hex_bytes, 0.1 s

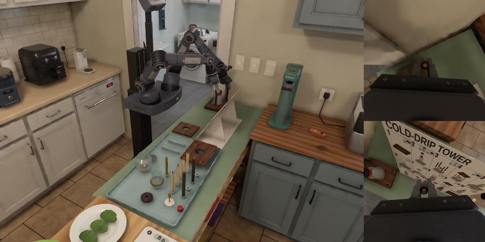R 254 681 1543, 37 93 1, 1 0 -100, 15. L 399 808 1901, 46 85 27, 51 0 -86, 15. Base. Camera 1817, 1 51 86, 100 -2 0

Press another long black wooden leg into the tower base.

800800800800800800FEF7F28038167F17F87F2FFF800800800
